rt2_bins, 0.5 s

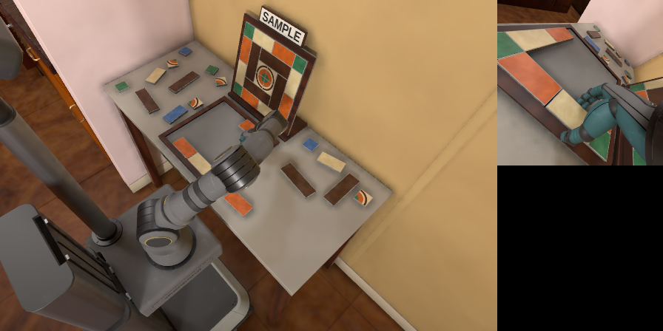R 478 111 32, -5 -11 -99, 0 99 -11, 56, tips 12 5 105, 18 74 106, 3 74 105. Base. Camera 4 -394 960, 38 41 -83, 74 -67 1

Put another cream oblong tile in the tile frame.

0 161 89 144 131 120 69 71 128 128 128 128 129 128 128 128 128 128 128 128
